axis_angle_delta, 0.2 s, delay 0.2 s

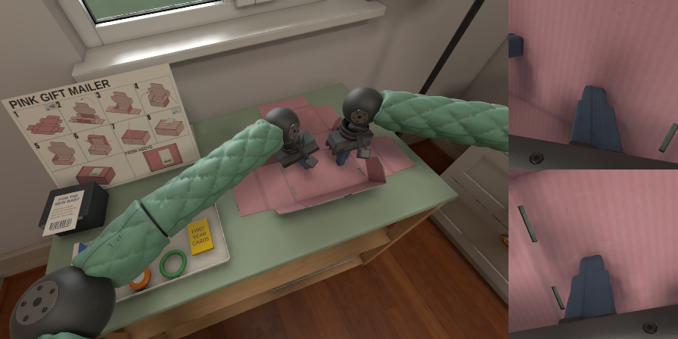R 855 -170 15, 0 0 -100, -5 100 0, 0. L 870 -64 16, 2 -43 -90, -3 90 -43, 0. Base. Camera 482 161 579, 59 -9 -80, -23 -97 -6

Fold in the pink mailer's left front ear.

right position: 0.0 -0.1 -0.7; rotation: -0.30 0.95 -0.03 0.3
left position: -0.9 2.7 1.8; rotation: 0.92 0.38 -0.05 1.3
base: 0.0 0.0 0.0
